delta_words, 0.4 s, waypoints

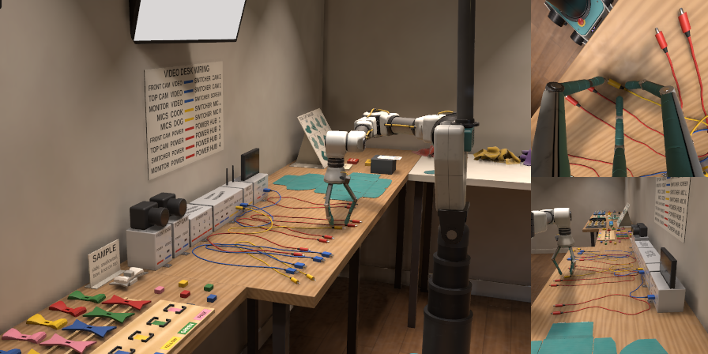R 254 685 2290, 1 100 0, -99 1 11, 40, tips 0 -40 199, 17 10 200, -17 10 199. Base. Camera 717, 0 22 98, 100 0 0

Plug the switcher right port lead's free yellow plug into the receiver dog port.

R left 5 down 5 ccw 1 open 1t500499499i500500500m499500501 B500500500
